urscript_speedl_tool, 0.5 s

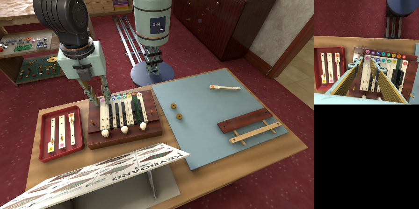R -228 484 410, -1 100 4, 97 0 24, 31. Camera 1332, 2 78 62, 100 -2 0

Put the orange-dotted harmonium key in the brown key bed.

speedl(in_tool([0.002, 0.006, -0.048, 0.00, 0.00, -0.02]), a=5)
rq_move(212)
